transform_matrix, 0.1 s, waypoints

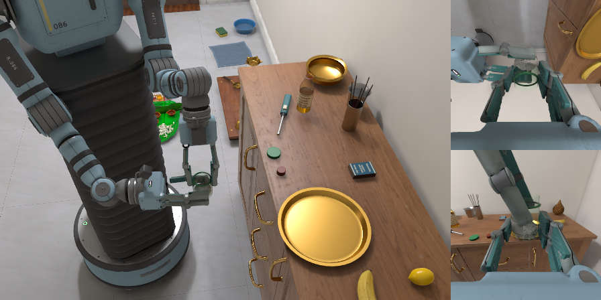R 549 92 206, 48 88 0, 88 -48 0, 46. L 543 99 241, 39 -18 -90, 42 91 0, 45. Camera 1111 -182 1022, -58 35 -74, 52 85 0
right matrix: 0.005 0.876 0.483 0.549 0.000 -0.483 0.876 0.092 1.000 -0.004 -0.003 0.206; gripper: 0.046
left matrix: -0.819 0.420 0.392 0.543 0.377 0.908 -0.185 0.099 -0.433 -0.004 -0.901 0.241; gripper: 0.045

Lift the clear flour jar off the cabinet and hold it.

right matrix: 0.003 0.876 0.481 0.549 0.000 -0.481 0.876 0.093 1.000 -0.003 -0.002 0.206; gripper: 0.039
left matrix: -0.818 0.418 0.395 0.543 0.375 0.908 -0.185 0.099 -0.436 -0.003 -0.900 0.241; gripper: 0.041
